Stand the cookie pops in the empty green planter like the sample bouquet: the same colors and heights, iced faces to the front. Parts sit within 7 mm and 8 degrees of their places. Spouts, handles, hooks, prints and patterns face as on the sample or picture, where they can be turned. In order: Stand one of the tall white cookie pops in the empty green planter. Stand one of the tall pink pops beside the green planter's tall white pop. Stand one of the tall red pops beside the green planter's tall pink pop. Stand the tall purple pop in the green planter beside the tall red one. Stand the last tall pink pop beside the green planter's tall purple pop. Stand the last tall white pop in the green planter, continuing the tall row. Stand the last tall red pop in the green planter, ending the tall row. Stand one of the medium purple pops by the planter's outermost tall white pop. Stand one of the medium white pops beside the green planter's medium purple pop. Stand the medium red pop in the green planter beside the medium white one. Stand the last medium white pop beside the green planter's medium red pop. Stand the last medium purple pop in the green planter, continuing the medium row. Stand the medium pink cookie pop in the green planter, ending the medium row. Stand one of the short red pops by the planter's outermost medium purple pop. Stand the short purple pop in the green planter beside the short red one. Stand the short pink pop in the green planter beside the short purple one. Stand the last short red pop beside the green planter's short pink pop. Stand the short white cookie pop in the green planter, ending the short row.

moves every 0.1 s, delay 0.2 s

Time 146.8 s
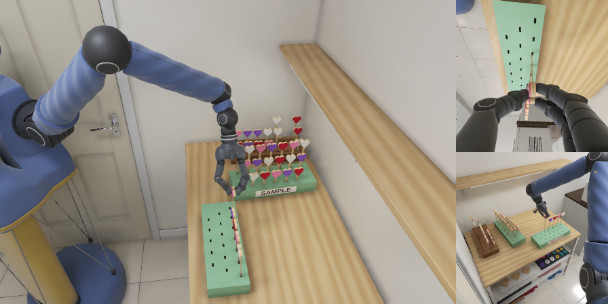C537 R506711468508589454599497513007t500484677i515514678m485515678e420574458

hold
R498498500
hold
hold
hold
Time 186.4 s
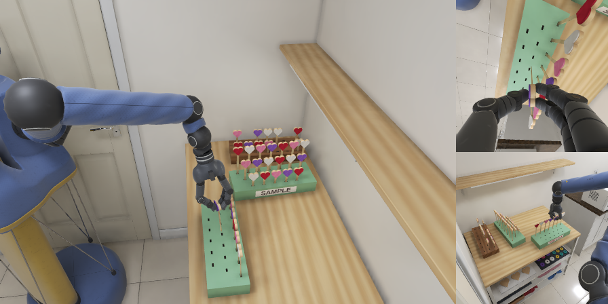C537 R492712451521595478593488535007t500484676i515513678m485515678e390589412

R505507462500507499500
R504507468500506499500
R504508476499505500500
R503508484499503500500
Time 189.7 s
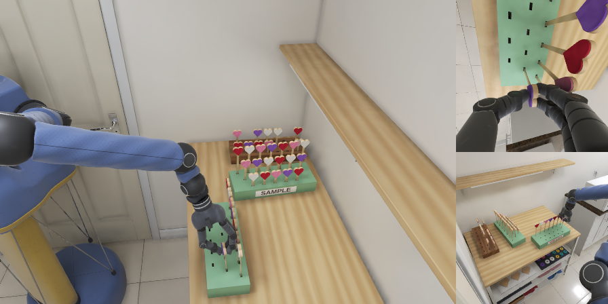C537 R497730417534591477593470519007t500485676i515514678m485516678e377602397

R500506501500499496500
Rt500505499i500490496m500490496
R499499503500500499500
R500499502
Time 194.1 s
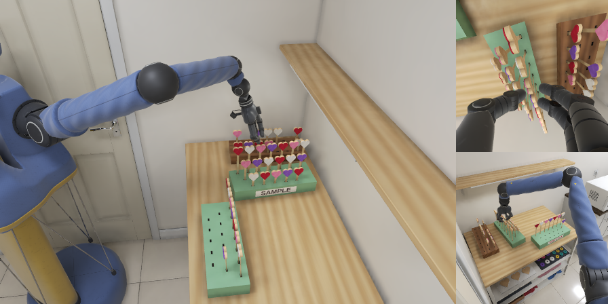C537 R537713558532595500515495599022t500478676i515522678m485522678e448603471

R512507536499494501500e512506541
R512508538499494501500
R512509541500494500500
R512510541500494500500
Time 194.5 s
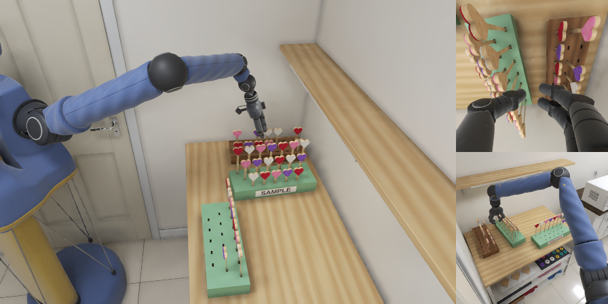C537 R542716572530595500506498600022t500478676i515522678m485522678e452603489

R513510540499495501500
R513510539500495500500
R511510535500496500500
R509508527500497500500
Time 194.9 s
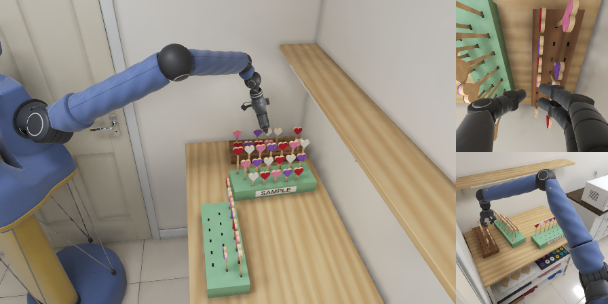C537 R549722592528596501496500600022t500478676i515522678m485522678e455604512

R506506522
R504505515
R502503509
R500502505
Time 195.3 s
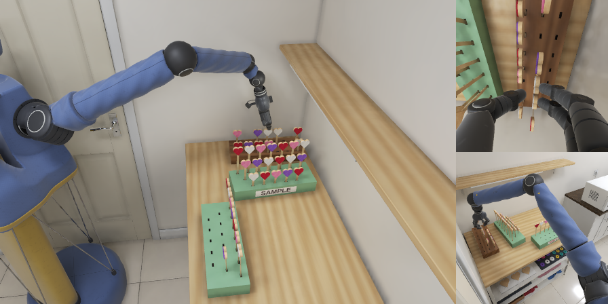C537 R553726604527596501492501600022t500478676i515522678m485522678e456608528

R499500502
hold
hold
hold
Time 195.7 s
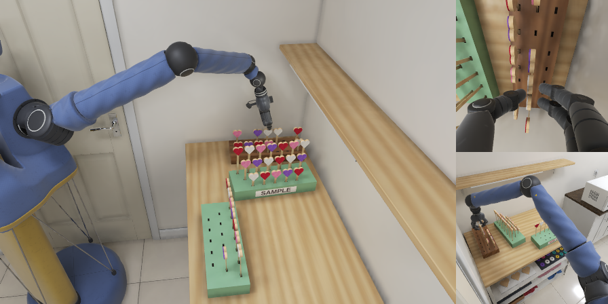C537 R555729609527596502492501600022t500478676i515522678m485522678e456609531

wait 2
R498497498
hold
R498497498
hold
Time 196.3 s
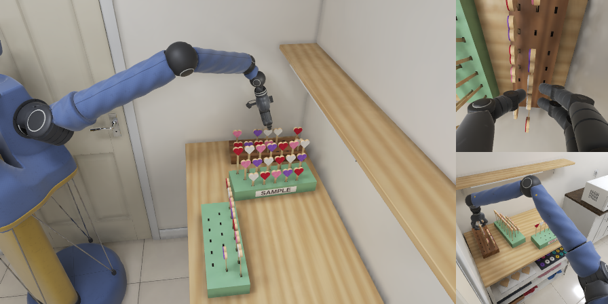C537 R555728608527596502492501600022t500477676i515522678m485522678e456609530

hold
hold
R497503498
R497509496500501499500
R497515497
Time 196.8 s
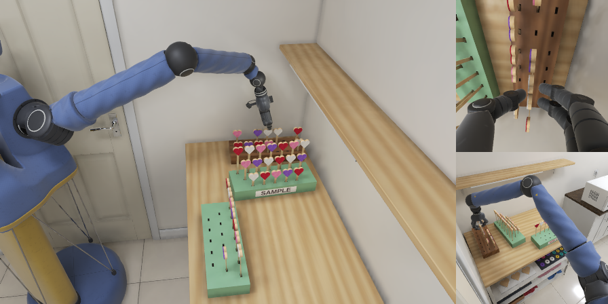C537 R555728608527596502492501600022t500477676i515522678m485522678e456609530

R498518498t500503501i500496500m500495500
R499513499t500504501i500495500m500494500
R498506499t500505500i500495500m500494500
R498500501t500506500i500495500m500494500
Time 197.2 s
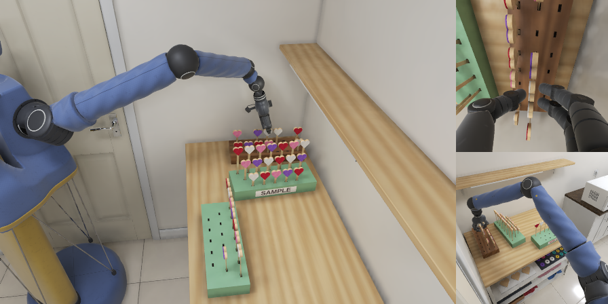C537 R554735607528596501493501600021t500478676i515521678m485521678e457612530

R498498502t500506500i500495500m500494500
Rt500503500i500495500m500494500
Rt500503498i500498499m500497498
Rt500506497i500496498m500495497
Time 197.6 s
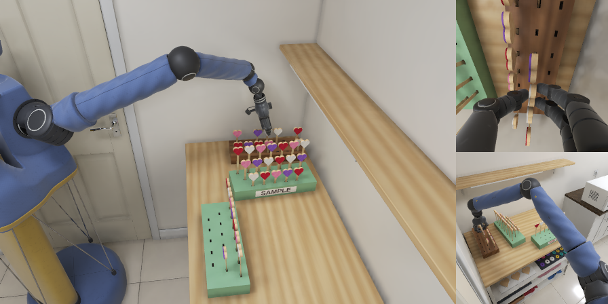C537 R554737608528596501493501600010t500483677i515516678m485515679e458613530

Rt500510496i500494497m500494497
Rt500510496m500493497
R498493500i500493497
R498489500m500492497
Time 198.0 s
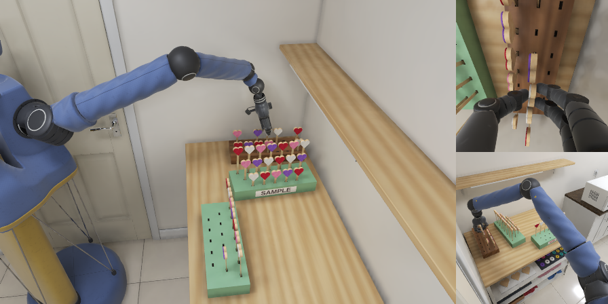C537 R554737608528596501493501600008t500484677i515515678m485514678e458613530

R498483499
R498479499
R498473499
R498466499
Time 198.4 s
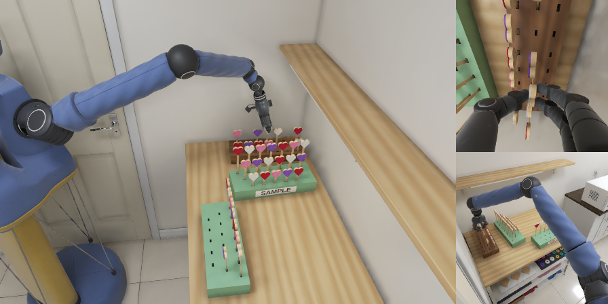C537 R554733608528596502493501600007t500485677i515515678m485514678e457611530

R497458497500502500500
R495452493500504500500
R491451485500505500500
R487453476500506500500
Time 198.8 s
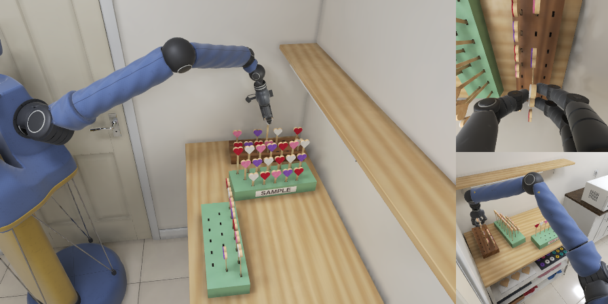C537 R554717607528596501495500600007t500485677i515515678m485514678e454605528

R485457468500507499500
R482461464500507499500
R480466460500508500500
R479471457500509500500
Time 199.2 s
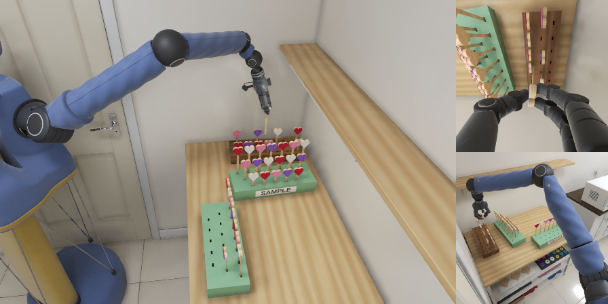C537 R548698596529596500504499600007t500485677i515515678m485514678e450595517

R477475456500510500500
R476478455500511500500
R476481454500512500500e490494465
R475484455500513500500e482484472
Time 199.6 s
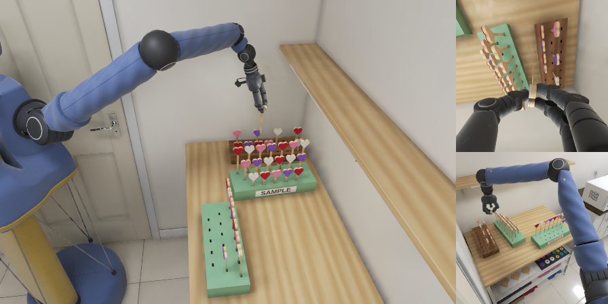C537 R539686577530595498517497598007t500485677i515515678m485514678e445589496

R473486454500514500500e474474478
R471487453500515500500e475477476
R471488453500516500500e475480476
R472491453500516500500e476485474
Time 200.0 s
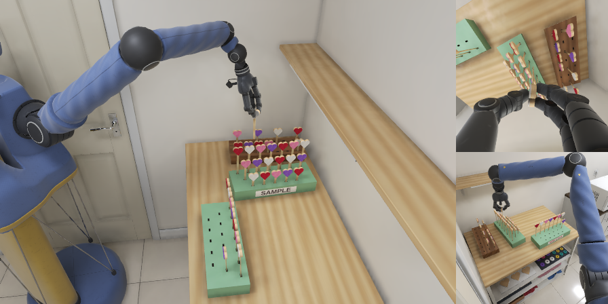C537 R529679557530595493536495593007t500485677i515515678m485514678e436581480

R471493453500517500500e480492471
R470495453501517499500e475487475
R469497454501517499500e473486477
R468497454500517500500e478495473
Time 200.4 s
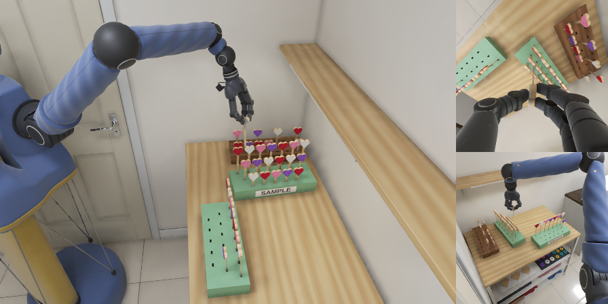C537 R517676537529595488558493581007t500485677i515515678m485514678e424574466

R469499454500517500500e483503469
R471502454501517500500e483505468
R472505453501516500500e482506468
R473506453500515500500e482506469
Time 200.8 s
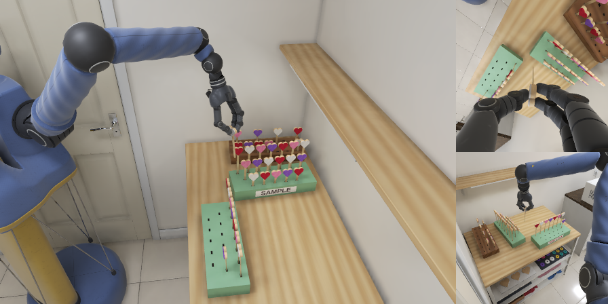C537 R504676516527595482576491564007t500485677i515515678m485514678e412571452

R476508452500514500500e482508470
R480510452500514500500e482508472
R485514450500513499500e484511473
R490517450500512499500e487512474
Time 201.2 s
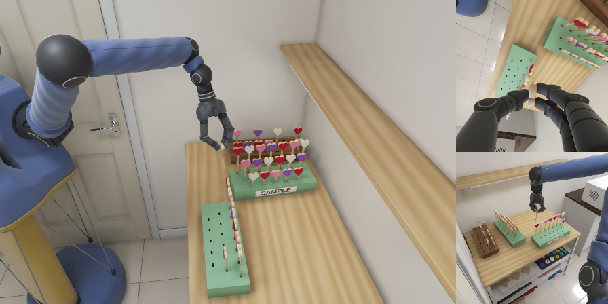C537 R493680495523595479588489546007t500485677i515515678m485514678e402573437

R496520451501510500500e491514477
R501523452500509500500
R503525454500508500500
R504526455500508499500
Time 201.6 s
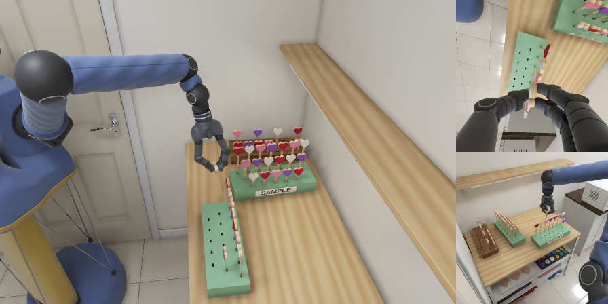C537 R490689473520595476595487530007t500485677i515515678m485514678e394578424

R504527456500507499500
R504528457500506499500
R504527459500505499500
R504526463500504499500
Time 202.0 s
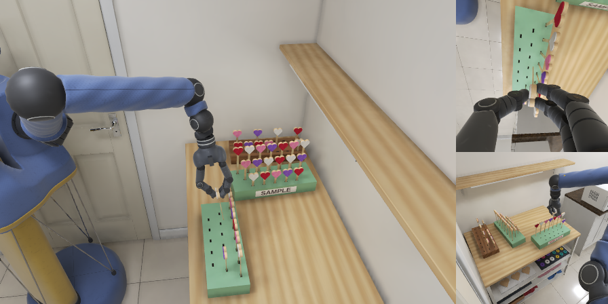C537 R492701452518595475597487519007t500485677i515515678m485514678e391584416

R503525469499503499500
R502522475499502499500
R501518482
R501515487e506518491
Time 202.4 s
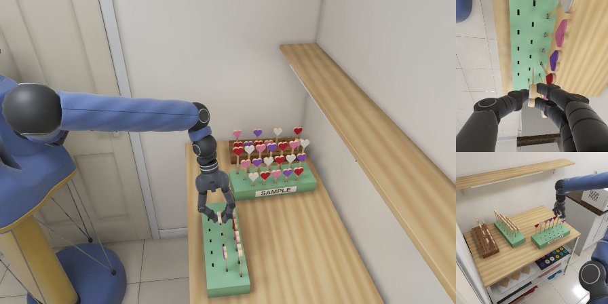C537 R494714436517595474598486513007t500485677i515515678m485514678e390590411

R500511493500500500500e507518492
R500507497e507512496
R499503500
hold
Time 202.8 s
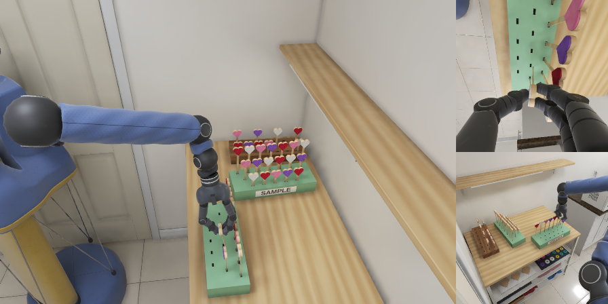C537 R495720431517595474598486512007t500485677i515515678m485514678e390596407

hold
hold
hold
hold
R500499502
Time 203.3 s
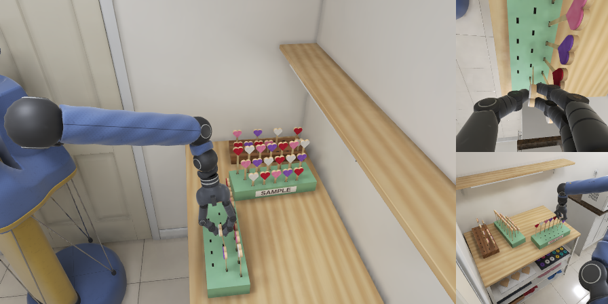C537 R495721431517595474598486513007t500485677i515515678m485514678e390597406

R500499503
hold
R499499501
hold
hold
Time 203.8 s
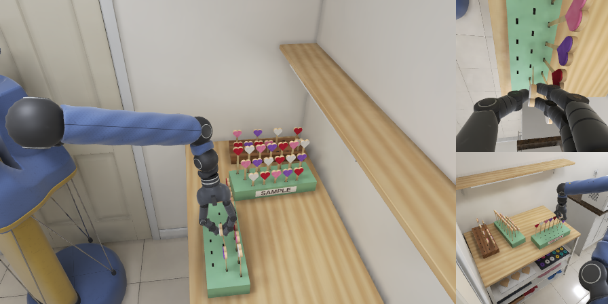C537 R495721431517595474598486513007t500485677i515515678m485514678e391597407

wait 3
R495501500
R492504500
R494505500
R498504500
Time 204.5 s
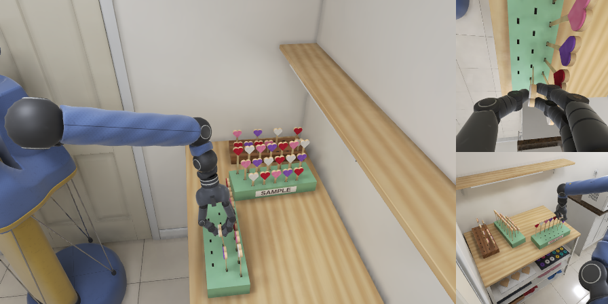C537 R494722431517595474598486513007t500485677i515515678m485514678e391597406

R500505501
R500506501500500499500
R500506501500498495500
R500505502501496490500
